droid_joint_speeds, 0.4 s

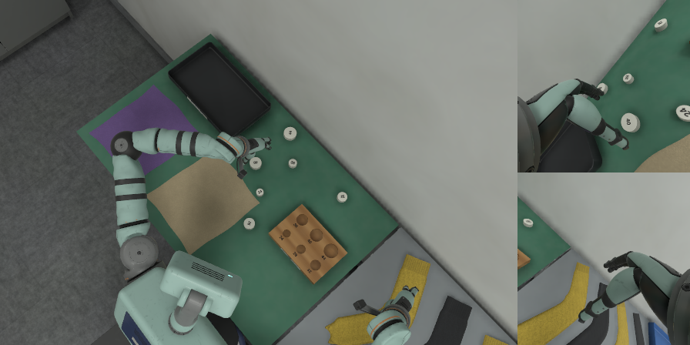R joints 170 88 -119 94 -103 90 -172, 584 -312 276, 0 0 -100, 100 0 0, 81, tips 13 -10 103, 18 89 104, 3 90 105. L joints 110 89 -72 110 103 -80 71, 613 269 99, 0 0 -100, -100 7 0, 81, tips 13 10 103, 18 -88 105, 3 -89 105. Torso joints 73. Base. Camera 256 -149 1555, 21 24 -95, 77 -64 1

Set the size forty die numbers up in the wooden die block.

[0.00, 0.00, 0.00, 0.00, 0.00, 0.00, 0.00, 0.00, 0.000, 0.000, 0.000, 0.000, 0.000, 0.000, 0.000, 0.000, 0.000, -0.14, 0.00, -0.02, 0.07, -0.19, 0.16, 0.03, 0.25, 0.001, -0.021, 0.001, 0.000, 0.016, 0.001, 0.000, 0.013, 0.000, 0.000, 0.000, 0.000, 0.000]
